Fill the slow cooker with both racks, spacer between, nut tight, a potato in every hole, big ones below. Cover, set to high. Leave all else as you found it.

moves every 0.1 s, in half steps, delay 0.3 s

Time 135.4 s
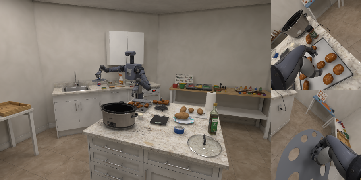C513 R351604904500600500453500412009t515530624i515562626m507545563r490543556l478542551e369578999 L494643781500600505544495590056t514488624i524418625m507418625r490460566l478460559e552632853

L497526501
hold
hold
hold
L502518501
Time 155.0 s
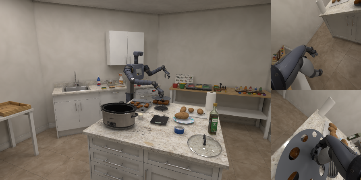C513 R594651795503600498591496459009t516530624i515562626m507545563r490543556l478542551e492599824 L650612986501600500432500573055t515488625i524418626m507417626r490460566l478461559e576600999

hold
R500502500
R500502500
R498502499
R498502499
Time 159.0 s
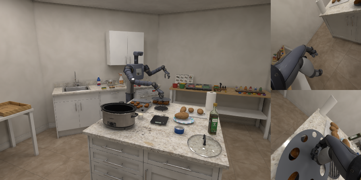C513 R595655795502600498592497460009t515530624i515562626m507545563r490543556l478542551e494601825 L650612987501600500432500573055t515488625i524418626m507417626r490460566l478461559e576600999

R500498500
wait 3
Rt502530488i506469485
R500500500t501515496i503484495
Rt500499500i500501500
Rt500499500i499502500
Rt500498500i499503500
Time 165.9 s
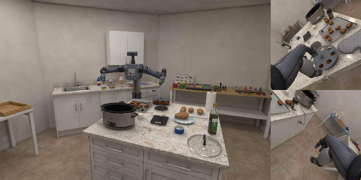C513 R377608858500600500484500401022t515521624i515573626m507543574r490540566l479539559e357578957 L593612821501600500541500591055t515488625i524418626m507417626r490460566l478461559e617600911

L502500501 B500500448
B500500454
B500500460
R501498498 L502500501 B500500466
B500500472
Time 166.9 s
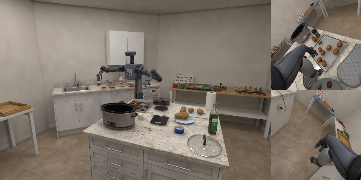C513 R354608905500600500451500413022t515521624i515573626m507543574r490540566l479539559e369578999 L544612795501600499570500571055t515488625i524418626m507417626r490460566l478461559e597600872

hold
hold
L499500497
L496508484495494501500
L491518467490486501500
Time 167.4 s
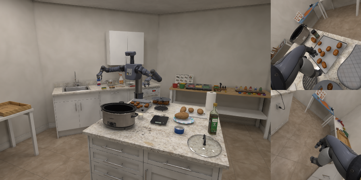C513 R354608907500600500450500414022t515521624i515573626m507543574r490540566l479539559e370578999 L542612795500600499571500570055t515488625i524418626m507417626r490460566l478461559e596600871

L487528446485476503500
L482536427479468504500
L478542418476464505500
L476544414474464506500t500499500i500501500m499501500
L475540412478462506500
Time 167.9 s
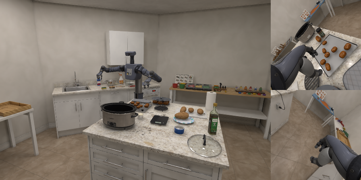C513 R354608907500600500450500414022t515521624i515573626m507543574r490540566l479539559e370578999 L540616785499600491561508579055t515488625i524418626m507417626r490460566l478461559e595601870

L474536409485460505500
L472530405495458504500t500495499i500503499m500503499
L472524405503460506500t500497500i500503500m500504500
L478514418506466506500t500497500i500502500m500502500e462454413
L486506436510472503500t501492499i499505500m500505499r500500498l501500499
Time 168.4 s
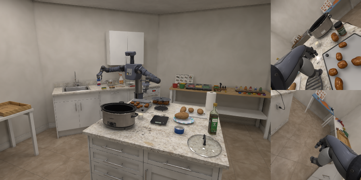C513 R354608907500600500450500414022t515521624i515573626m507543574r490540566l479539559e370578999 L533627761502597475529524593054t515487625i524419626m506418626r490460566l478461559e589604860

L490502446511474504500t500497500i500502500m500502500r500501500l501500500
L491504448513476505500t500501500i500501500m500501500
L493510448511476504500t499500500i500501500m501500500r500500501
L491516448511476504500t500492499i500504499m500504499r500499499l500500499e428536461
L487520451511478504500t500499500i500501500m500501500r500499500l500500501e414550464
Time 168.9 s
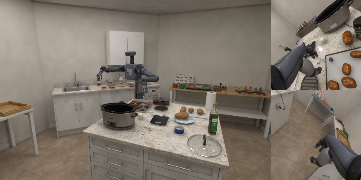C513 R354608907500600500450500414022t515521624i515573626m507543574r490540566l479539559e370578999 L529631742503599485501515599041t515480624i523424625m506424625r490460565l479461559e579593838

L486530453511478504500t501495500i500503500m500503500r500500499l500500499e408544467
R499500502 L485558454511478504500t500502501i500499501m500499501r500500501l500500501
L485582461507478504500t500495500i500502500m500502500r500500499l500500499
L491590476502482501500t500503500i501500500m500501500r500500501l500500501
L497584489500488500500i500501500m500501500
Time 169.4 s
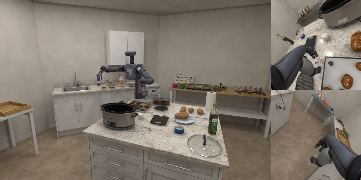C513 R354608906500600500450500414022t515521624i515573626m507543574r490540566l479539559e370578999 L526638729501600497479503598036t515477624i524426625m506426625r490460565l479461559e559600827

L501564494498492499500
L504540498498494499500
L502518501
R500500500
L500500500
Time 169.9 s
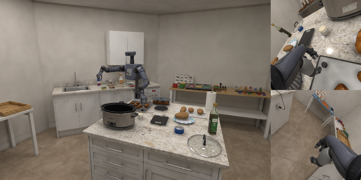C513 R354608907500600500450500414022t515521624i515573626m507543574r490540566l479539559e370578999 L524658724500600500466500594038t515480624i524427625m506427625r490460566l479461560e542605824

hold
L500506500t500499500m500501500
L500522500
L501540498i500501500
L499554497t500495499i500504499m500503499r500500499l500500499
L498556499t500499500i500501500m500501500r499500500l500501500
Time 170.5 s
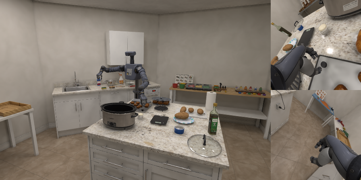C513 R354608907500600500450500414022t515521624i515573626m507543574r490540566l479539559e370578999 L524660724500600500466500594038t515480624i524427625m506427625r490460566l479461560e541606824

L500546500i500499500m500499500
L500530500t500502501m500499501
L500512500i500499500m500499500
Lr501500500
hold
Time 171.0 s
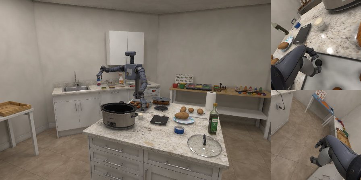C513 R354608906500600500450500414022t515521624i515573626m507543574r490540566l479539559e370578999 L524673723500600500466500594034t515477624i524429625m506429625r490460566l479461560e535607823

Lt500494500i500505500m500505500
hold
hold
Lt500495500i500505500m500505500
Lt500495500i500505500m500505500
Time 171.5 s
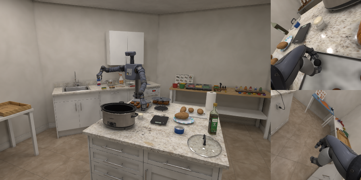C513 R354608907500600500450500414022t515521624i515573626m507543574r490540566l479539559e370578999 L524674723500600500466500594031t515476625i524430625m506430625r490460566l479461560e533607823

Lt499500500i500505500m500502500
Lt500494498i500501499m500501499
Lt501488497i499503499m500504498r500500497l501499498
Lt502481494i499505498m500506497
Lt502484495i499507498m500507497l501499497
L500494500i499509498m500508497r500500497l501500497
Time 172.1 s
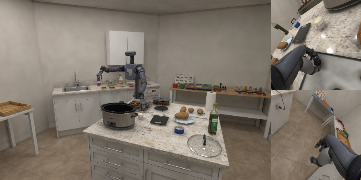C513 R354608907500600500450500414022t515521624i515573626m507543574r490540566l479539559e370578999 L524674723500600500466500594024t515474625i524435626m506434626r490460566l479461560e533607823

L500480500t501486496m499509497
L502462501r500500497l500500498
L502446501r499500497l500500498
L500440500
L499450502t502485496r500499497l500500498
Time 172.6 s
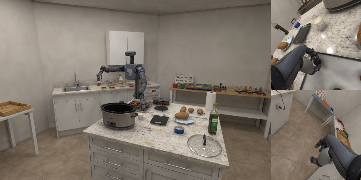C513 R354608906500600500450500414022t515521624i515573626m507543574r490540566l479539559e370578999 L524672723500600500466500594022t515471624i524434626m506434625r491460562l480461556e535607823

L500468500
L500486500
Lt501484496m500507498r499499499l500499499
hold
hold
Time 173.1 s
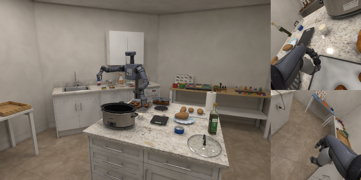C513 R354608907500600500450500414022t515521624i515573626m507543574r490540566l479539559e370578999 L524660723500600500466500594022t515471624i524435626m506435625r490459558l479460553e540606824

Lr500499499l500499499
hold
L498498499
hold
hold
hold
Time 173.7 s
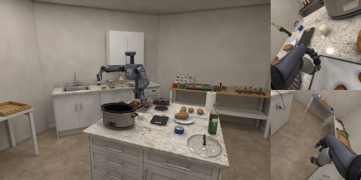C513 R354608907500600500450500414022t515521624i515573626m507543574r490540566l479539559e370578999 L524659723500600500466500594022t515471624i524435626m506434625r490458556l478459552e541606824

L502480504500502500500
L505458507500504500500
L512432511500506500500
L518416520500506500500e557476505
L534414533499508502500
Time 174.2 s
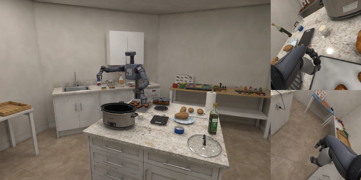C513 R354608906500600500450500414022t515521624i515573626m507543574r490540566l479539559e370578999 L524656724500600500467500594022t515471624i524435626m506434625r490458556l478459551e541605824

L547426546502510501500
L557448556502512501500
L559470562502512501500e587488550
L559486566502510501500e563524559
R499500502 L562496568502510501500e550542566
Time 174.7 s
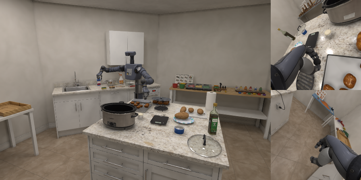C513 R354608906500600500450500414022t515521624i515573626m507543574r490540566l479539559e370578999 L533636732500600499474501596022t515471624i524435626m506434625r490458556l478459551e559600827

L570502571502510501500e546544573
R500500500 L575500574503510499500e543538578
L578502577501510498500e537536579
L579502578501510498500
L578502577502510501500
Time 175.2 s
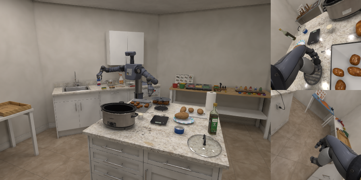C513 R354608907500600500450500414022t515521624i515573626m507543574r490540566l479539559e370578999 L550633750499600499484501599022t515471624i524435626m506434625r490458556l478459551e577605844

L576500576502510501500
L575502578501510498500
L575502578501510498500
L576502576503510499500
L574504575502510501500
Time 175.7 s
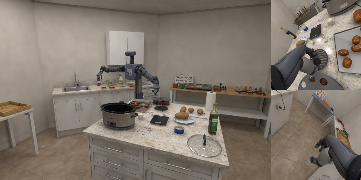C513 R354608907500600500450500414022t515521624i515573626m507543574r490540566l479539559e370578999 L570633771499600499494501600022t515471624i524435626m506434625r490458556l478459551e585614866

L568516570500510500500
L557536561500512500500
L542548543502512501500
L524546523503508499500
L508532509
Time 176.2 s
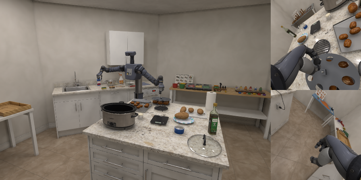C513 R354608907500600500450500414022t515521624i515573626m507543574r490540566l479539559e370578999 L590636791500600499504501600022t515471624i524435626m506434625r490458556l478459551e588618886

L504514505
L502502501
hold
hold
L498502499
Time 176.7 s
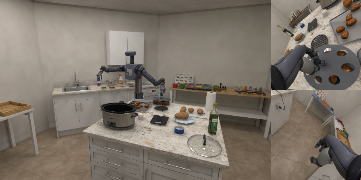C513 R354608906500600500450500414022t515521624i515573626m507543574r490540566l479539559e370578999 L594644796500600500509500600022t515471624i524435626m506434625r490458556l478459551e586621894

L498506496t501485496i498509497m501508497r500499499
L498510496
L497510498
L498510499
L500508500
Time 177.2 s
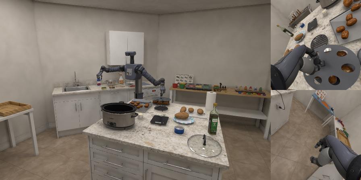C513 R354608907500600500450500414022t515521624i515573626m507543574r490540566l479539559e370578999 L594645795500600500508500600022t515471624i524435625m506434625r490457556l478459551e586621893

L500508500
L500510500
L500512500
L500500500
hold
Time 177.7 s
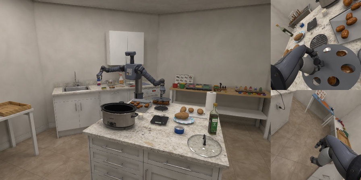C513 R354608907500600500450500414022t515521624i515573626m507543574r490540566l479539559e370578999 L594647795500600500509500600022t515472625i523435625m507435625r490457556l478459551e585621893

hold
Lt503484495i499507498
hold
hold
L501500498500512500500
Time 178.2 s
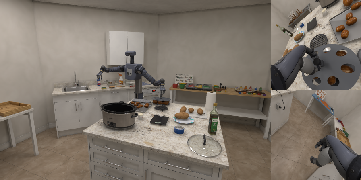C513 R354608907500600500450500414022t515521624i515573626m507543574r490540566l479539559e370578999 L594647795500600500508500600022t515472625i523435625m507435625r490457556l478459551e585621893

L500502500500544500500
L500502500500572500500
L501502498499582502500
L501502498499584502500
L499502497498584499500
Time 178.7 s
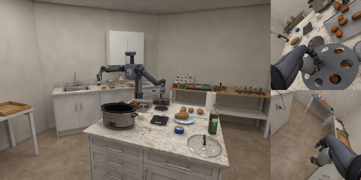C513 R354608907500600500450500414022t515521624i515573626m507543574r490540566l479539559e370578999 L594647795500600501530499595022t516472624i523435625m507435625r490457556l478459551e587619893

L498502499498574499500
L498500499500542500500
hold
L498498499500502500500
hold
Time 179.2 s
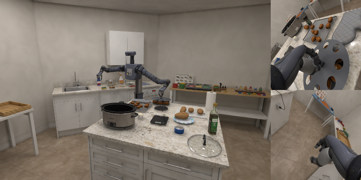C513 R354608906500600500450500414022t515521624i515573626m507543574r490540566l479539559e370578999 L594647795500600500586500552022t516472624i523435625m507435625r490457556l478459551e593610880

L498500499
hold
L500502500
L501504498t500484496m499506498
L499504497
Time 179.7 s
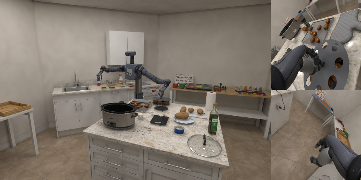C513 R354608907500600500450500414022t515521624i515573626m507543574r490540566l479539559e370578999 L594647795500600500587500550022t516472624i523435625m507435625r490457556l478459551e593609878

L497504498
hold
L497502498
L496500500
hold
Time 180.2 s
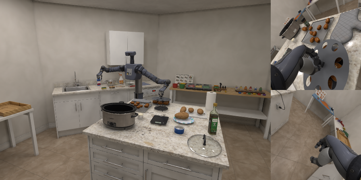C513 R354608907500600500450500414022t515521624i515573626m507543574r490540566l479539559e370578999 L594648795500600500587500550022t516473625i523436625m506436625r490457556l478459551e593609878

L497502501
L499502502
L499500502
hold
L502500501
